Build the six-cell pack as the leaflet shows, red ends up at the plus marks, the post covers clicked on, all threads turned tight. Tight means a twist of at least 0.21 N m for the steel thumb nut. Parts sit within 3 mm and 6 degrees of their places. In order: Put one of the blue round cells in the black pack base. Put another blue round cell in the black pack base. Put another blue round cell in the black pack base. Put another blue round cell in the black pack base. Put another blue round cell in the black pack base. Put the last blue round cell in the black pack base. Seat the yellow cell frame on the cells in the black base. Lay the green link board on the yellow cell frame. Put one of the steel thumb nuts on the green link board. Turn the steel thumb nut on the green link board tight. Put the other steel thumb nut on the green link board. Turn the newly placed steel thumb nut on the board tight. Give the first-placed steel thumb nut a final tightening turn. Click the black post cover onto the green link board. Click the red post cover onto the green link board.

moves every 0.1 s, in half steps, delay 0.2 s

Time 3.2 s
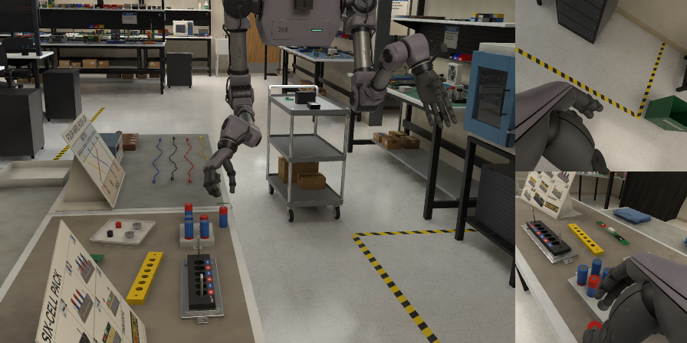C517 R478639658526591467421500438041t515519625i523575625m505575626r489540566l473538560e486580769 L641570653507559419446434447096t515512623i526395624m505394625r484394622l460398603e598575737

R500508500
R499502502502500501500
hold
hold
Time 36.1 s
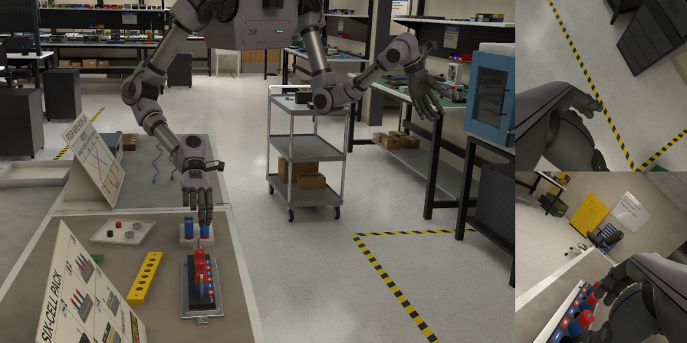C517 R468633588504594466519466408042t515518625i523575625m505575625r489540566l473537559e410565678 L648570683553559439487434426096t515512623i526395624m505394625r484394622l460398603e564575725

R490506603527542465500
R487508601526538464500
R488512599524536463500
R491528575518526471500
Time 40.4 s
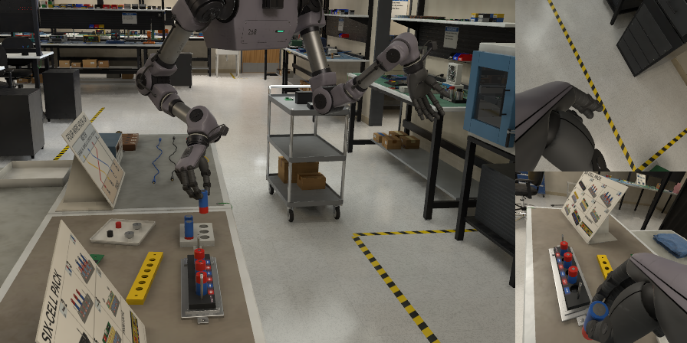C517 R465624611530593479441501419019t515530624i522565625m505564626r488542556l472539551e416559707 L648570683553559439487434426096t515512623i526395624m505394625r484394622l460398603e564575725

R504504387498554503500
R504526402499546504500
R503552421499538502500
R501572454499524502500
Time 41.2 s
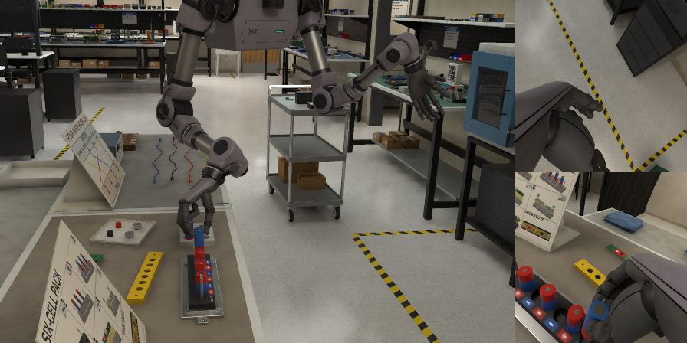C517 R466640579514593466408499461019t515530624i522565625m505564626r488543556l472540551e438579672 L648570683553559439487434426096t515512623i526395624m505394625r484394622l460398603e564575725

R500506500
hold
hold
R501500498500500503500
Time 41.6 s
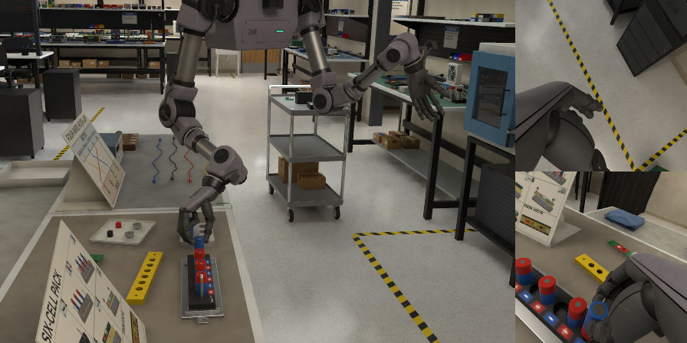C517 R466644579514593466408499461019t515530624i522565625m505564626r488543556l472540551e440579671 L648570683553559439487434426096t515512623i526395624m505394625r484394622l460398603e564575725

R501502498502500504500
R503504500501500506500
R500504500501500506500
R500504500
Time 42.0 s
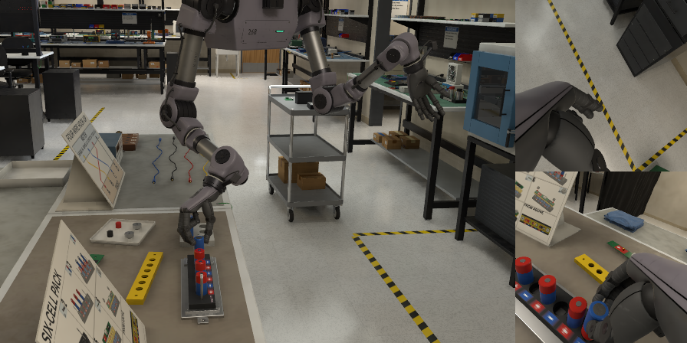C517 R466644579512594467408498461019t515530624i522565625m505564626r488543556l472540551e441579671 L648570683553559439487434426096t515512623i526395624m505394625r484394622l460398603e564575725

R500502500
R500504500
R500506500
R500506500
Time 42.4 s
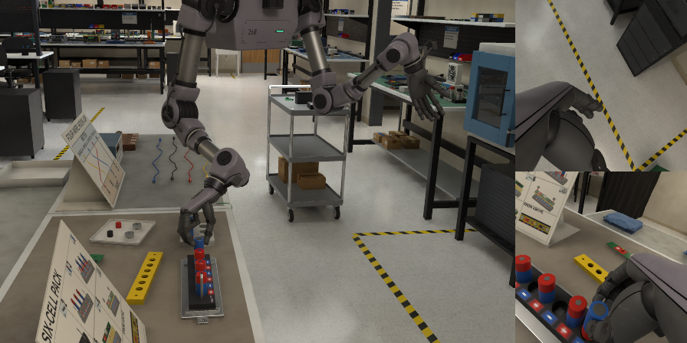C517 R466645579510594467408496461019t515530624i522565625m505564626r488543556l472540551e442580671 L648570683553559439487434426096t515512623i526395624m505394625r484394622l460398603e564575725

R500508500
R500510500
R500510500
R500512500
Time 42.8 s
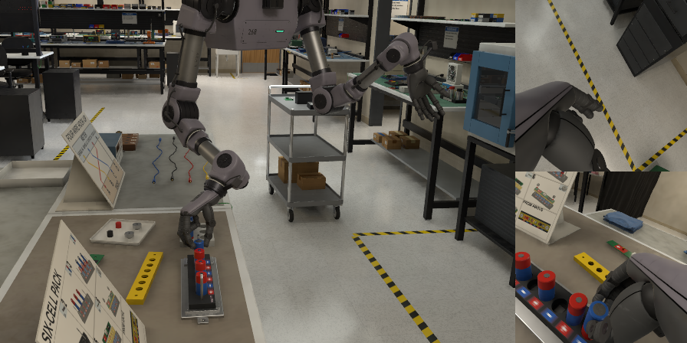C517 R466647579510594467408496461019t515530624i522565625m505564626r488543556l472540551e443580671 L648570683553559439487434426096t515512623i526395624m505394625r484394622l460398603e564575725

R500512500
hold
hold
hold
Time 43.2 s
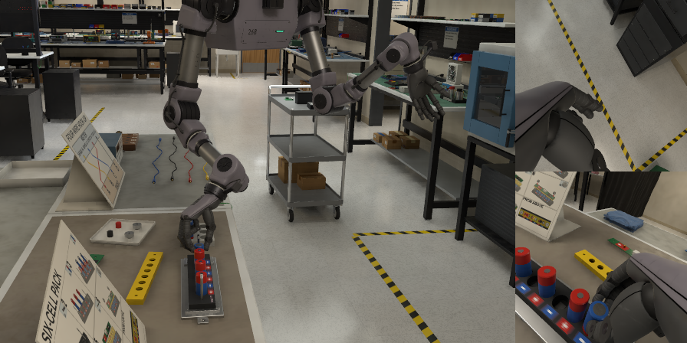C517 R466649579510594467408496461019t515530624i522565625m505564626r488543556l472540551e444580670 L648570683553559439487434426096t515512623i526395624m505394625r484394622l460398603e564575725

Rt500507498i500496499m500495498
Rt500502499i500499499m500498499
R500498500t500499500i500501500m500501500
R500496500
R500488500i500501500m500501500
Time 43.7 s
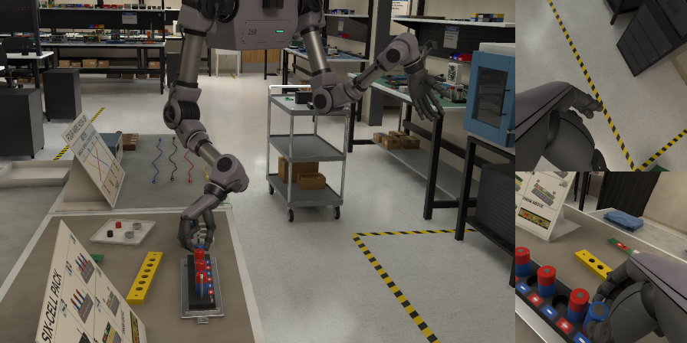C517 R466649579510594467408496461021t515529624i522565625m505564626r488543556l472540551e444580670 L648570683553559439487434426096t515512623i526395624m505394625r484394622l460398603e564575725

R499480504t500499500i500501500m500501500
R494472518500498500500t500497500i500503500m500503500
R490470537500494500500t500493500i501506500m500507500r500499503l500499502
R481482565500490497500t500491500i501509500m500510500r500498506l500499504
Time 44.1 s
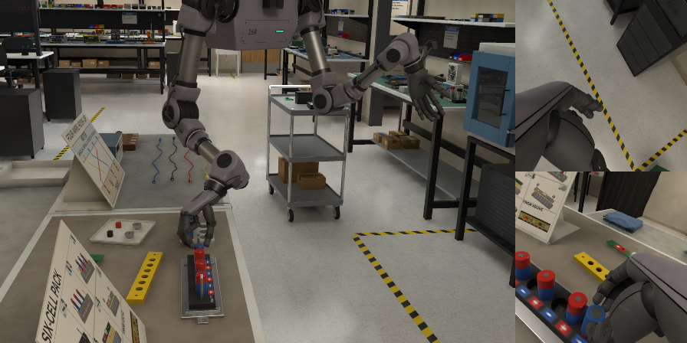C517 R466646580510594467408496461024t515528624i522567625m505566626r488543556l472540551e443580671 L648570683553559439487434426096t515512623i526395624m505394625r484394622l460398603e564575725

R476496586500486497500i501506500r500497507l500499504
R473502596500484497500r500499506l500499505
R473502596500484497500r500500504l500499504
R473502596498484496500m500500499l500499504
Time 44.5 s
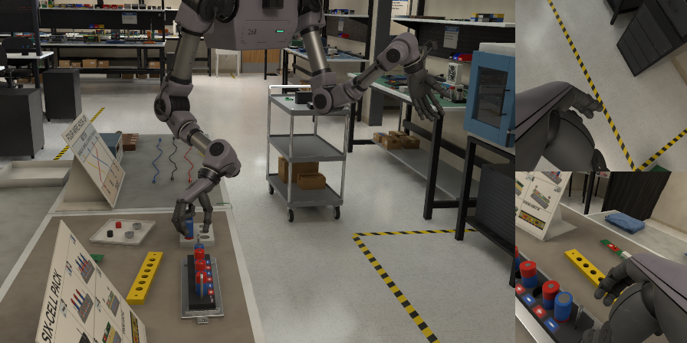C517 R462643595514594468412497453041t515519624i523575625m505575626r489540562l473539555e434577684 L648570683553559439487434426096t515512623i526395624m505394625r484394622l460398603e564575725

R474502595498484496500r500500502
R476502586500486497500
R479502571501488496500
R486504547500492497500
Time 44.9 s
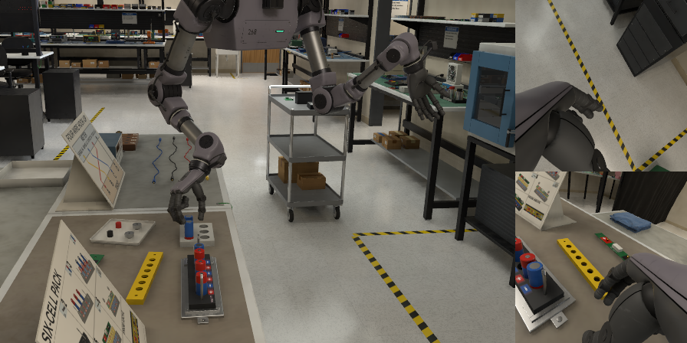C517 R456643616520593469418498443042t515518624i523575625m505576625r489540566l473538559e426567703 L648570683553559439487434426096t515512623i526395624m505394625r484394622l460398603e564575725

R493508524501496498500
R499506509501498498500
R499502502
hold
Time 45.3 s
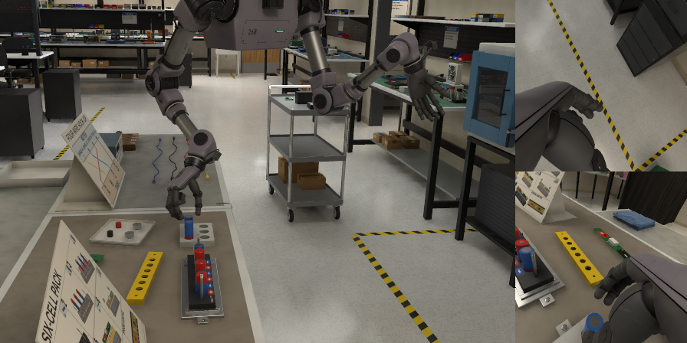C517 R454644624523593470421500439042t515518624i523575625m505576625r489540566l473538559e422561712 L648570683553559439487434426096t515512623i526395624m505394625r484394622l460398603e564575725

hold
R500506500
R500514500
R501526498
R501532498
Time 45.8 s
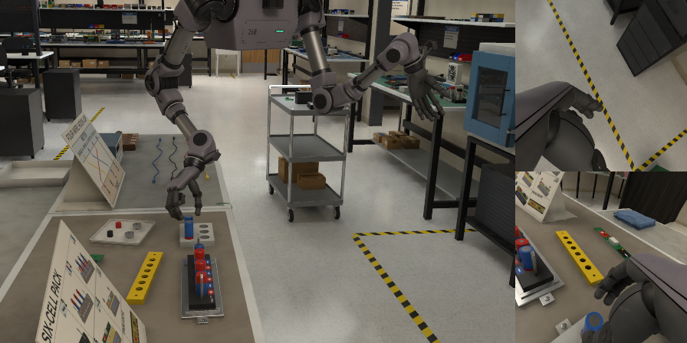C517 R454644625523593471421500439042t515518624i523575625m505576625r489540566l473538559e422561712 L648570683553559439487434426096t515512623i526395624m505394625r484394622l460398603e564575725

R500526500
R499518502
R500510500
hold
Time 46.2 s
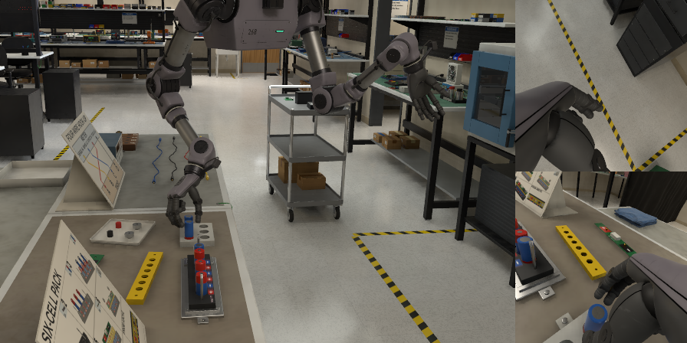C517 R454650625523593471421500439042t515518624i523575625m505576625r489540566l473538559e423563710 L648570683553559439487434426096t515512623i526395624m505394625r484394622l460398603e564575725

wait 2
Rt500503500i500497500m500497500
Rt500507500i499493500m500494500
Rt500510500i499490500m500491500
Rt500511500i499489500m500490500
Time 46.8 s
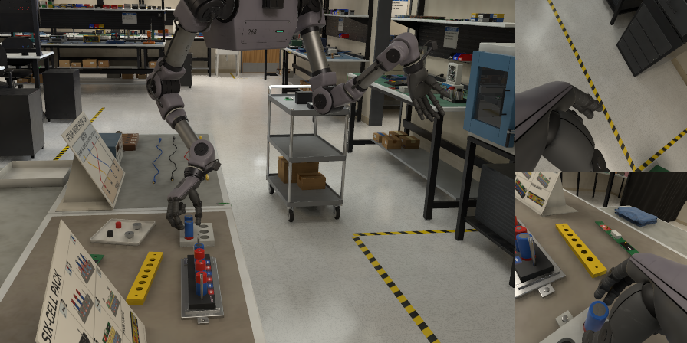C517 R454652625523593471421500439041t515519624i523575625m505575625r489540566l473538559e424563709 L648570683553559439487434426096t515512623i526395624m505394625r484394622l460398603e564575725

Rt500509500i500495500
Rt500503500i500497500m500496500
Rt500501499m500500499
Rt501505498i500495499m500498499r500500498l500500499
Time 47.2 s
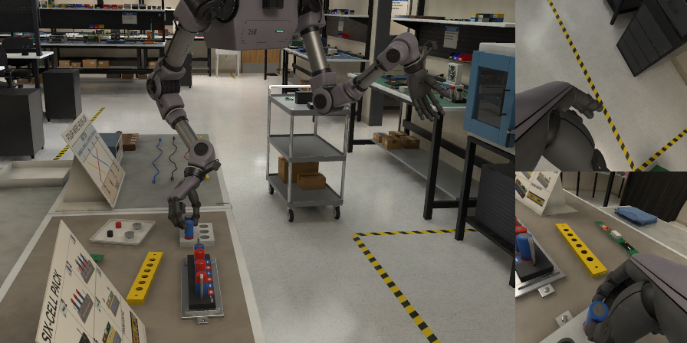C517 R454651625523593471421500439021t515529625i522565626m505565625r489540566l473538559e424563709 L648570683553559439487434426096t515512623i526395624m505394625r484394622l460398603e564575725

R500500500t501510497i499493498m500496498r500500497l500500497
Rt501512497
R500492500i499493498m500495499r500500497
R500480500r500500497l500500498
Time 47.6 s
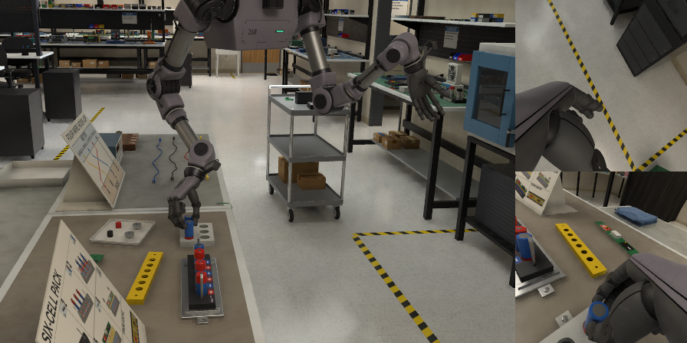C517 R454651625523593471421500439020t515529624i522564626m505564625r489540565l473538558e424563709 L648570683553559439487434426096t515512623i526395624m505394625r484394622l460398603e564575725

R500456500l500500498
R500428500r500500497l500500498
R501410491t502511497l500501498
R506404475500502500500
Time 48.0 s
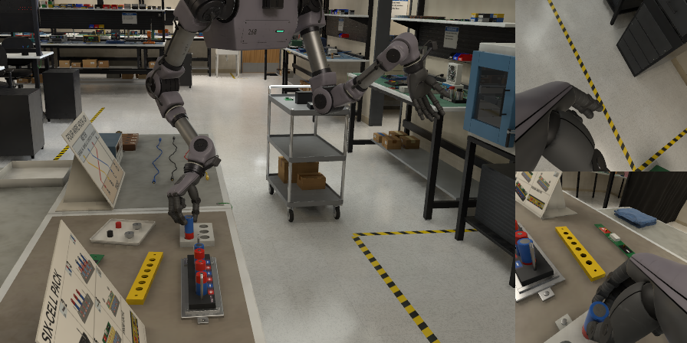C517 R454647625523593471421500439020t515529624i522564626m505564625r489540561l473538555e422562711 L648570683553559439487434426096t515512623i526395624m505394625r484394622l460398603e564575725

R514422446499506502500r500501498l500501498
R522454417499510502500
R527482397500514500500
R526494391500514500500m500496498r500501498l500501499
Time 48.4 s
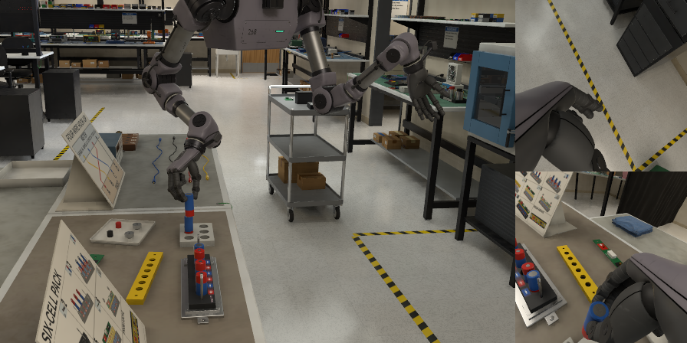C517 R455628619522593470420500440019t515529624i522564626m505564625r488541559l473539553e419560712 L648570683553559439487434426096t515512623i526395624m505394625r484394622l460398603e564575725

R526498388499514502500
R526500391499514502500
R528500389500514500500
R526498391500514500500
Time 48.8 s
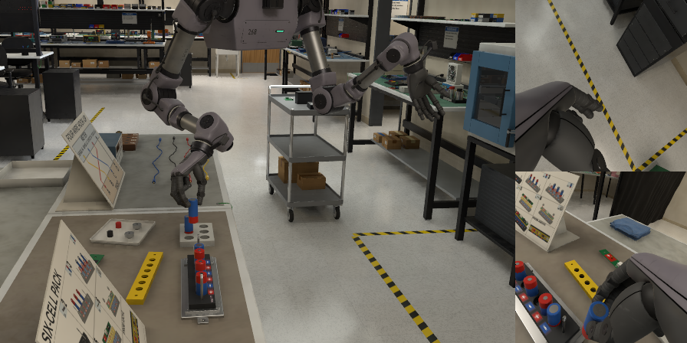C517 R460625596519593468414500449019t515529624i522564626m505564625r488542556l472540552e424571689 L648570683553559439487434426096t515512623i526395624m505394625r484394622l460398603e564575725

R523508399499512502500
R524528409499510502500
R517552431500508500500
R509574467
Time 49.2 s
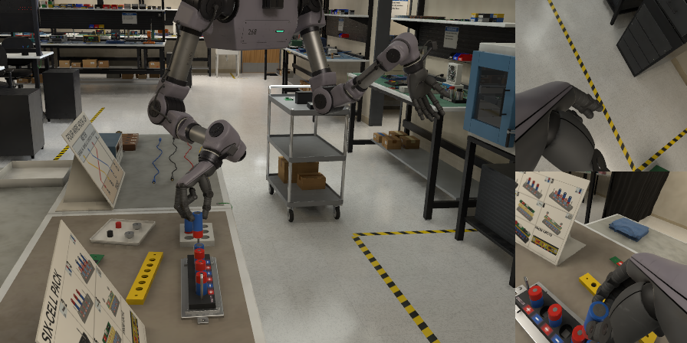C517 R466626572516593466410500457019t515529624i522564626m505564625r488542556l472540551e434577666 L648570682553558439487434426096t515512623i526395624m505394625r484394622l460398603e564575725

R502576494500502500500
R500554503
R499530502
hold
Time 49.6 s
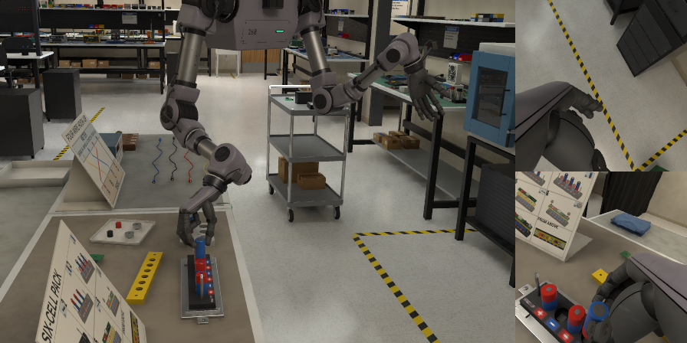C517 R468640563514593466408500461019t515529624i522564626m505564625r488542556l472540551e444579658 L648570683553559439487434426096t515512623i526395624m505394625r484394622l460398603e564575725

hold
hold
R500504500500500503500
R500506500502500504500
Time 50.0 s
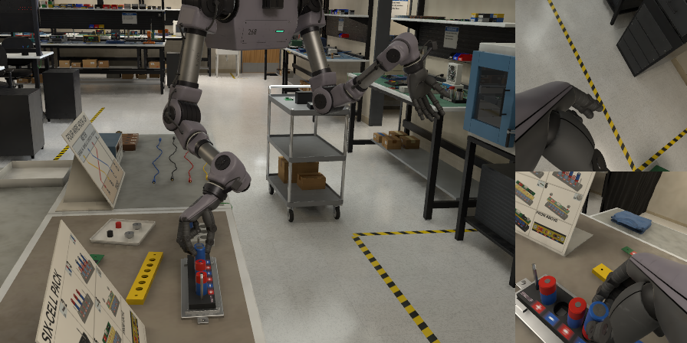C517 R468644563514593466408500461019t515529624i522564626m505564625r488542556l472540551e446579658 L648570683553559439487434426096t515512623i526395624m505394625r484394622l460398603e564575725

hold
R500502500
R500504500
R500506500
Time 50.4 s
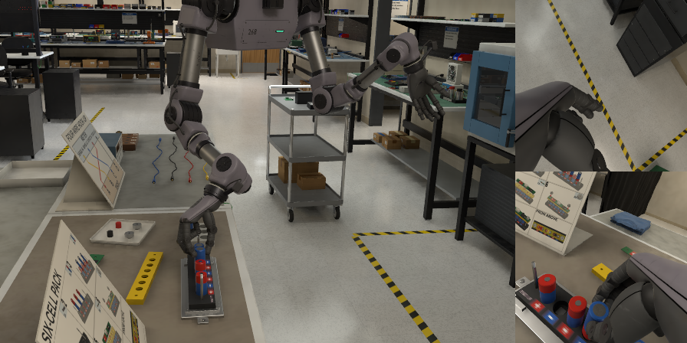C517 R468645563513593466408499461019t515529624i522564626m505564625r488542556l472540551e447579657 L648570683553559439487434426096t515512623i526395624m505394625r484394622l460398603e564575725

R500508500
R500508500
R500510500
R500512500t500511498r500501500
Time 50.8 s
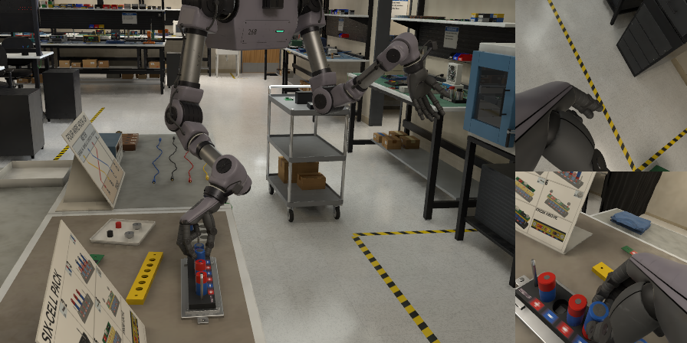C517 R468646563513593467408499461019t515529624i522564626m505564625r488542556l472540551e447579657 L648570683553559439487434426096t515512623i526395624m505394625r484394622l460398603e564575725

R500512500
R501510498
R500506500
hold
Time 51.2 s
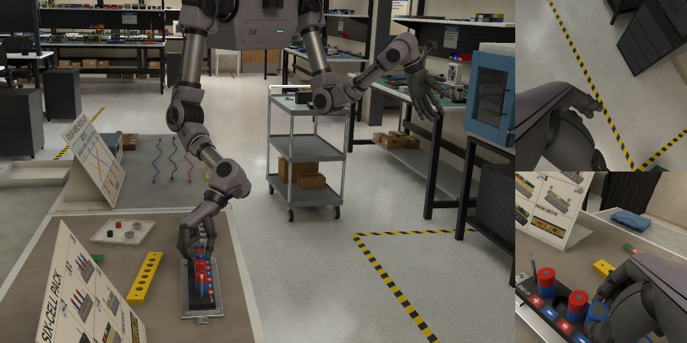C517 R468649563513593467408499461020t514529624i522564626m505564625r488543556l472540551e448580657 L648570683553559439487434426096t515512623i526395624m505394625r484394622l460398603e564575725

R499502502
hold
Rt501508498i500495499m500497499
Rt500503500i500498500m500499500
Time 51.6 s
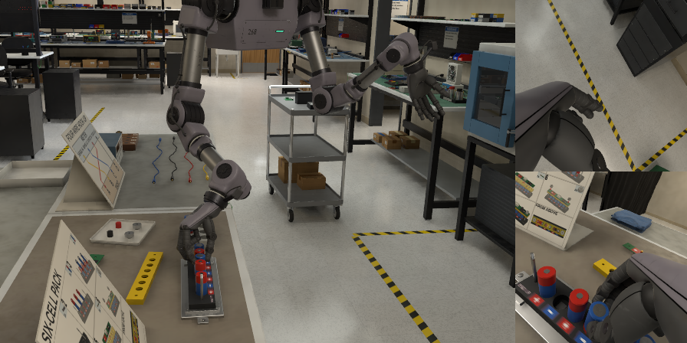C517 R468649563513593466408499461019t514529625i522564626m505564625r488543556l472540551e449580657 L648570683553559439487434426096t515512623i526395624m505394625r484394622l460398603e564575725

R500500500t500499500i500501500m500501500
hold
R500498500t500499500m500501500
R500486500t500499500i500501500m500501500
R500472503t500497500i500503500m500503500
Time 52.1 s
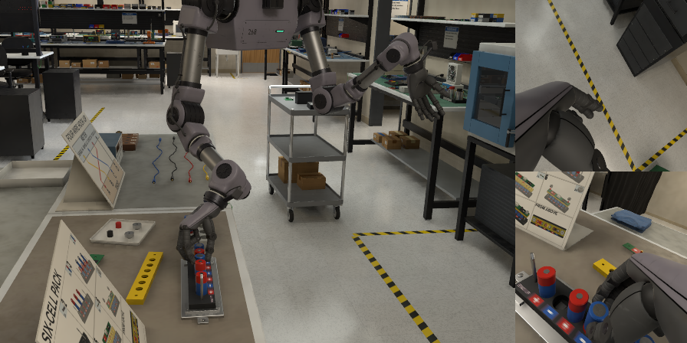C517 R468649563513593467408499461022t514528625i522565626m505565625r488543556l472540551e448580657 L648570683553559439487434426096t515512623i526395624m505394625r484394622l460398603e564575725

R497456518500498500500t500494500i501507500m500507500r500499503l500499502
R492448539500496500500t501492499i501509499m500510500r500499505l500499504
R483464569500492500500t501493499m500507500r500499505l501498505
R477488594500490500500r500499505l500499505
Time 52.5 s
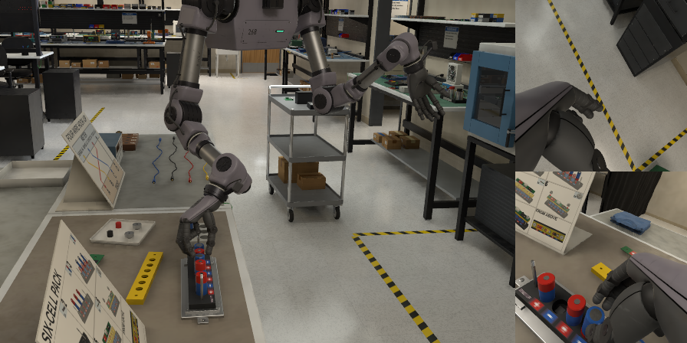C517 R468643564513593466408499461029t514525625i522569626m505569625r488543556l472540552e445579659 L649570682553558439487434426096t515512623i526395624m505394625r484394622l460398603e564575725

R475502607500490500500t500498500i500501500r500499505l500499504
R475502610498488499500r500499504
R476502609500488497500
R476502609501488498500r500499501
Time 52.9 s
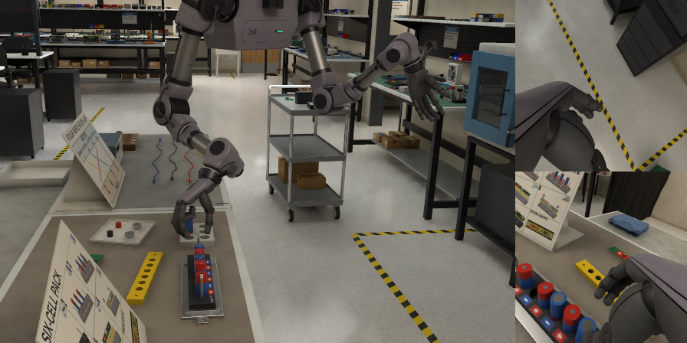C517 R464639583515593467411498455042t515518624i523575625m505575625r489541563l473538558e434577676 L648570683553559439487434426096t515512623i526395624m505394625r484394622l460398603e564575725

R476502609500488500500
R475502607498488499500
R476500606500490497500
R476502603500490497500
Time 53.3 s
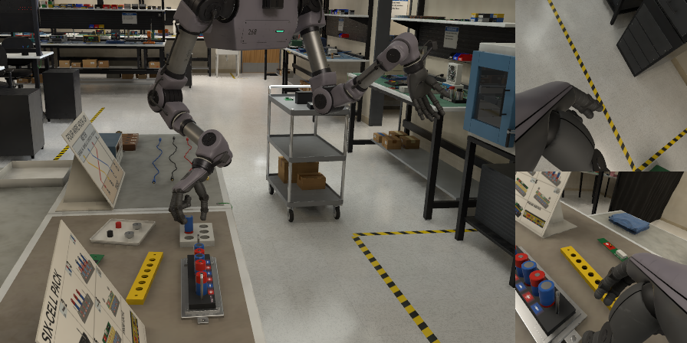C517 R459639606518593469415499447043t515518624i523575625m505575625r489540566l473537559e427570698 L648570683553559439487434426096t515512623i526395624m505394625r484394622l460398603e564575725

R479508595500490497500
R482514580501490498500
R489522546
R495526514
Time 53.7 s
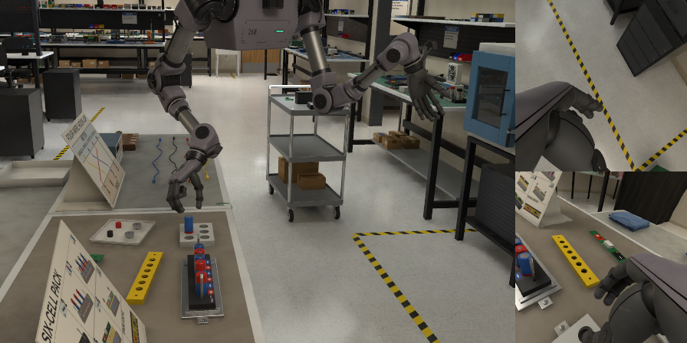C517 R454639629522593470420499441043t515518624i523575625m505575625r489540566l473537559e423558717 L648570683553559439487434426096t515512623i526395624m505394625r484394622l460398603e564575725

R500518497
hold
hold
hold
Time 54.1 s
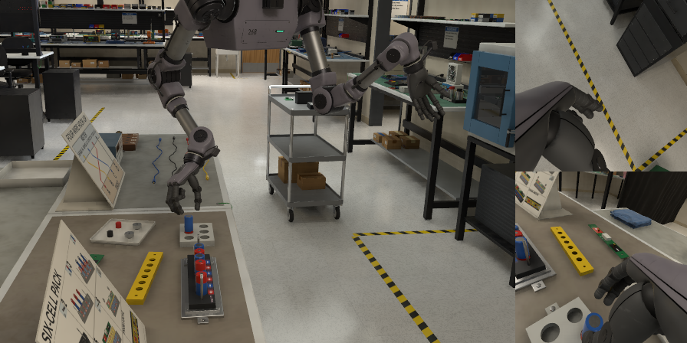C517 R452644635523593470421500439043t515518624i523575625m505575625r489540566l473537559e423556720 L648570683553559439487434426096t515512623i526395624m505394625r484394622l460398603e564575725

R500506500
R500514500
R500524500
R499532502
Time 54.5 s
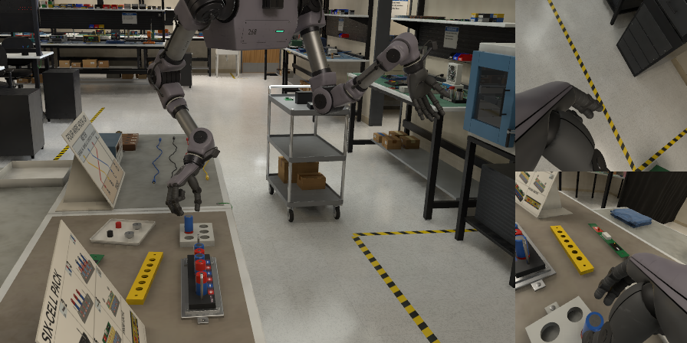C517 R452645635523593471421500439043t515518624i523575625m505575625r489540566l473537559e423556720 L648570683553559439487434426096t515512623i526395624m505394625r484394622l460398603e564575725

R500528500
R500518500
R500510500
hold
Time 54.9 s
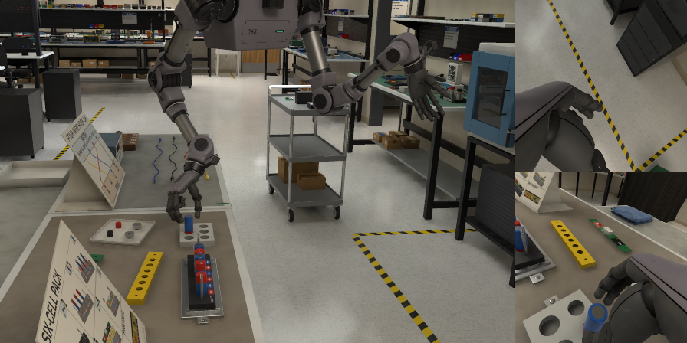C517 R452651635523593471421500439043t515518624i523575625m505575625r489540566l473537559e424558717 L648570683553559439487434426096t515512623i526395624m505394625r484394622l460398603e564575725

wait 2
Rt500503500i500497500m500497500
Rt500507500i499494500m500493500
Rt500510500i499491500m500490500
Rt500511500i499490500m500489500
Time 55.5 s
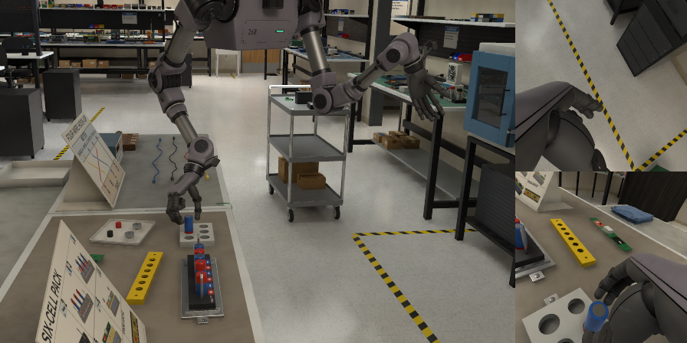C517 R452652635523593471421500439042t515518624i523575625m505575625r489540566l473537559e424559717 L648570683553559439487434426096t515512623i526395624m505394625r484394622l460398603e564575725

Rt500502500i500498500m500499500
Rt500504499i500498499m500498499r500500499
Rt501508498i500497499m500497498r500500497l500500498
Rt501511497i500495499m500494498
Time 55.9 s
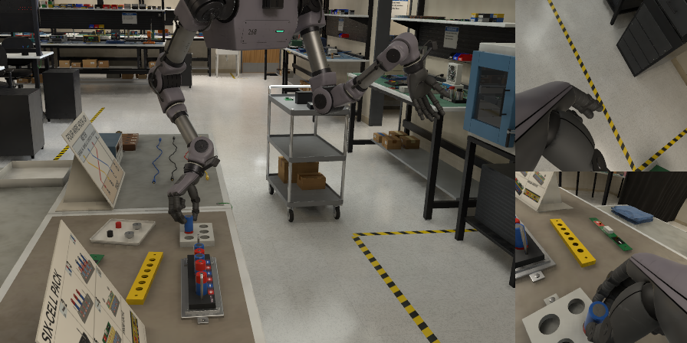C517 R452651635523593471421500439022t515528624i522565625m505565625r489540566l473537559e424559717 L648570683553559439487434426096t515512623i526395624m505394625r484394622l460398603e564575725

R500494500i500495499r500500497l500500497
R500482500r500500497
R500462500i500495499l500500498
R500436500r500500497l500500498
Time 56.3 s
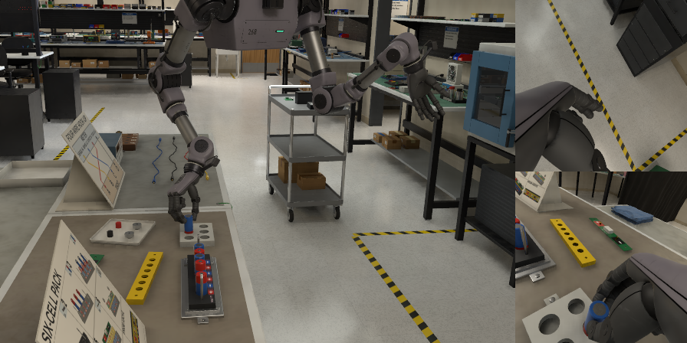C517 R452651635523593471421500439020t515530624i522565625m505564625r489540563l473537557e424559717 L648570683553559439487434426096t515512623i526395624m505394625r484394622l460398603e564575725

R501418496r500501497l500500498
R504408488
R510418463500504500500r500501498l500501498
R516444430499506502500
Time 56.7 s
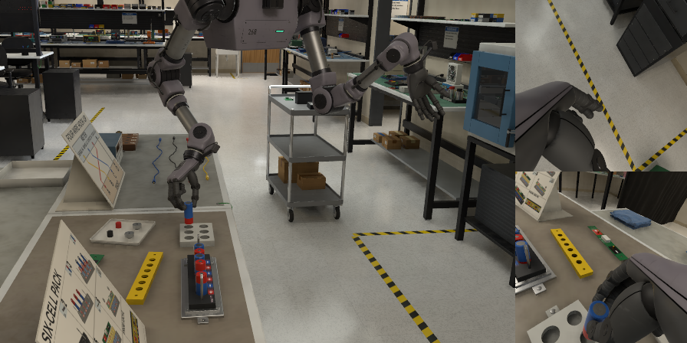C517 R452638634523593471421500439020t515530624i522565625m505564625r489540559l473537554e422554722 L648570683553559439487434426096t515512623i526395624m505394625r484394622l460398603e564575725

R520472406497508500500
R523490396500510500500r500501499l500501499
R523498396500510500500
R522498397499508502500
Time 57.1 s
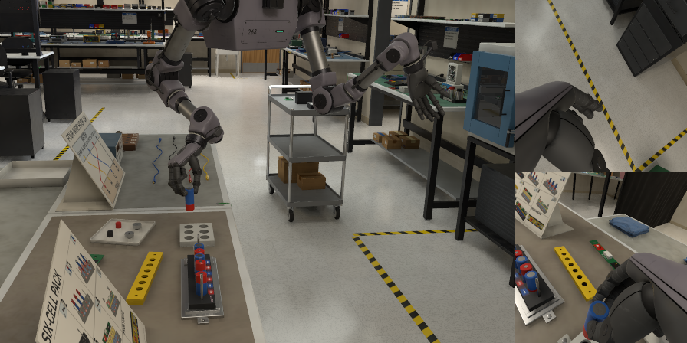C517 R455626621522593469419500442020t515530624i522565625m505564625r488541557l473538552e421558715 L648570683553559439487434426096t515512623i526395624m505394625r484394622l460398603e564575725

R520498396499508502500i500495499r500501499l500501499
R520498396500510500500
R523498396500510500500
R522498397499510502500
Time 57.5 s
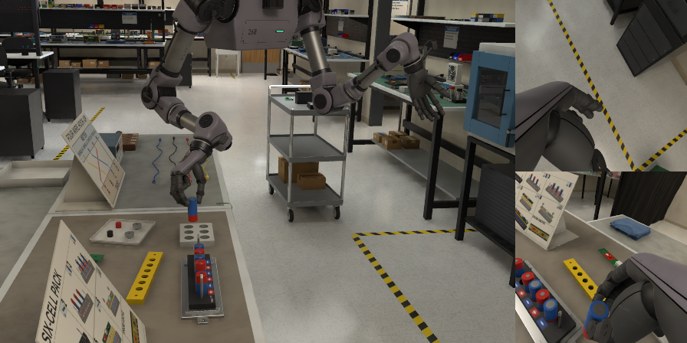C517 R460626599520593468415500447020t515530624i522565625m505564625r488542556l472539551e423570692 L648570683553559439487434426096t515512623i526395624m505394625r484394622l460398603e564575725

R521500399499508502500
R522498400500508500500
R522498400500510500500
R522498397500510500500
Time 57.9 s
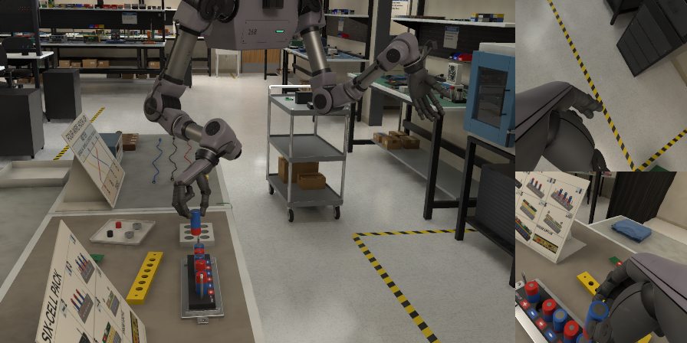C517 R464626576517593467412500453020t515530624i522565625m505564625r488543555l472540551e430576670 L648570683553559439487434426096t515512623i526395624m505394625r484394622l460398603e564575725

R519514408500508500500
R517536418499506502500
R511558447499504502500
R506572477
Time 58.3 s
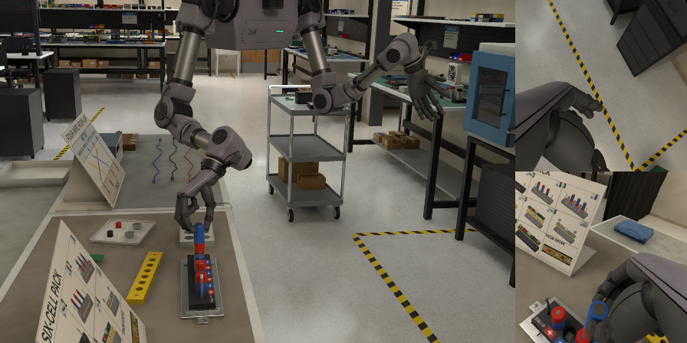C517 R469627554515593466409500459020t515530624i522565625m505564625r488543555l472540551e442577650 L648570683553559439487434426096t515512623i526395624m505394625r484394622l460398603e564575725

R501566498
R499550504500500500500
R499528504
hold
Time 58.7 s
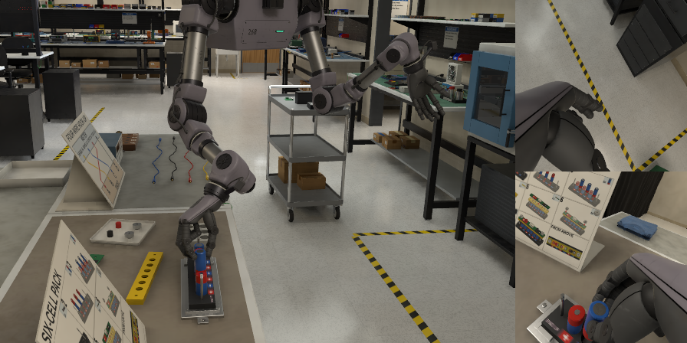C517 R470640547514593466408500461020t515530624i522565625m505564625r488543555l472540551e452577644 L648570683553559439487434426096t515512623i526395624m505394625r484394622l460398603e564575725

hold
R500500500t500508498i500494498
hold
R500502500499500502500
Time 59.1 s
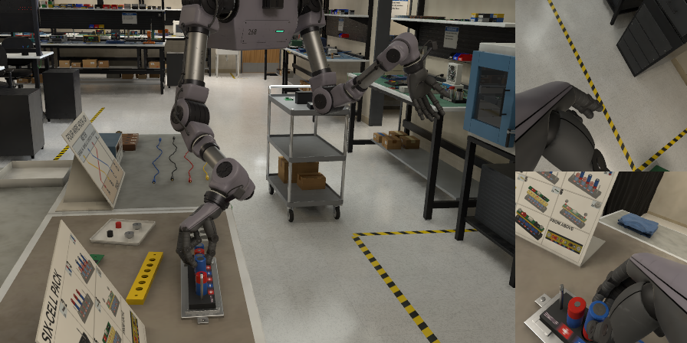C517 R470644547514593466408500461020t515530624i522565625m505564625r488543555l472540551e453577644 L648570683553559439487434426096t515512623i526395624m505394625r484394622l460398603e564575725

R503504500497500505500
R503506500497500505500
hold
R499504502
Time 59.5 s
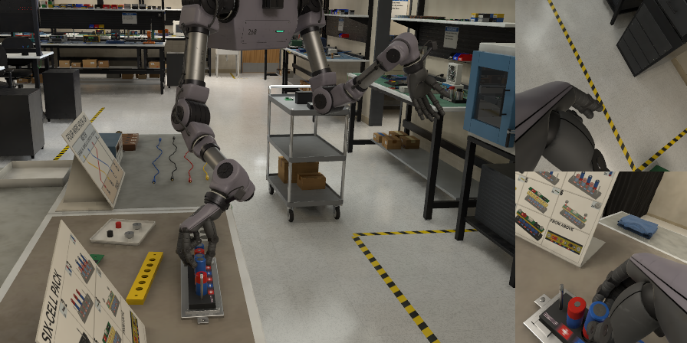C517 R470644547513593465408498461020t514529624i522564625m505564624r488543555l472540551e454577644 L648570683553559439487434426096t515512623i526395624m505394625r484394622l460398603e564575725

R500504500
R500506500
R498506499
R500510500
